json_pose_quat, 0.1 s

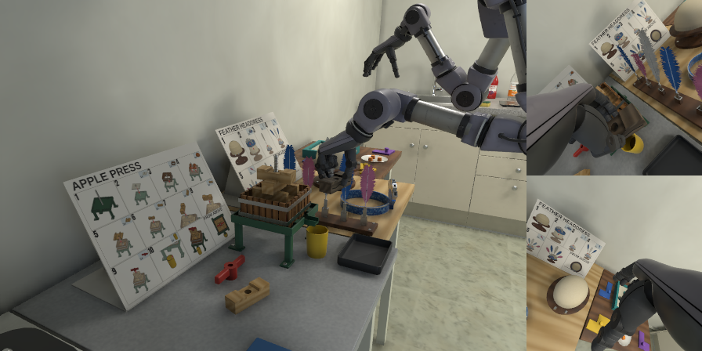R 458 -308 1209, 0 0 -100, 100 0 0, 96, tips 15 -12 123, 26 105 124, 5 106 125, -16 106 122, -40 102 103. L 322 266 988, 0 1 -100, -100 5 0, 27, tips 14 -26 124, 22 -68 125, 5 -68 125, -12 -42 56, -28 -40 51. Base. Camera -114 1117 1314, 59 -74 -32, -79 -62 -1
{"right": {"position": [0.458, -0.308, 1.209], "rotation": [0.000, -0.707, -0.707, 0.000], "gripper": 0.096, "thumb": [0.015, -0.012, 0.123], "index": [0.026, 0.105, 0.124], "middle": [0.005, 0.106, 0.125], "ring": [-0.016, 0.106, 0.122], "little": [-0.040, 0.102, 0.103]}, "left": {"position": [0.322, 0.266, 0.988], "rotation": [0.003, -0.689, 0.725, 0.002], "gripper": 0.027, "thumb": [0.014, -0.026, 0.124], "index": [0.022, -0.068, 0.125], "middle": [0.005, -0.068, 0.125], "ring": [-0.012, -0.042, 0.056], "little": [-0.028, -0.040, 0.051]}, "base": [0.000, 0.000, 0.000]}

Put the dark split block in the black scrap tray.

{"left": {"position": [0.288, 0.254, 0.936], "rotation": [0.003, -0.660, 0.751, 0.002], "gripper": 0.013, "thumb": [0.020, -0.064, 0.108], "index": [0.020, -0.047, 0.118], "middle": [0.005, -0.048, 0.117], "ring": [-0.011, -0.041, 0.056], "little": [-0.027, -0.040, 0.051]}}
